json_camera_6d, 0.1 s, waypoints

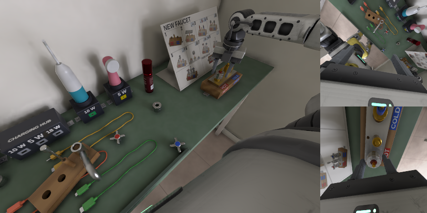R 277 -158 605, 0 64 77, 88 37 -31, 49. L -172 -99 1, 0 64 77, 28 -74 61, 110. Base. Head -30 50. Camera 466, 0 -64 -77
{"right": {"position": [0.277, -0.158, 0.605], "rotation": [0.477, -0.676, 0.562, 0.879, 0.365, -0.306], "gripper": 0.049}, "left": {"position": [-0.172, -0.099, 0.001], "rotation": [-0.959, -0.218, 0.179, 0.283, -0.739, 0.612], "gripper": 0.110}, "base": [0.000, 0.000, 0.000], "head": [-0.531, 0.877]}

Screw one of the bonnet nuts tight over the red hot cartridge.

{"right": {"position": [0.277, -0.157, 0.605], "rotation": [-0.153, -0.759, 0.633, 0.988, -0.119, 0.096], "gripper": 0.049}, "left": {"position": [-0.172, -0.099, 0.002], "rotation": [-0.958, -0.217, 0.187, 0.287, -0.736, 0.613], "gripper": 0.110}, "base": [0.000, 0.000, 0.000], "head": [-0.538, 0.871]}
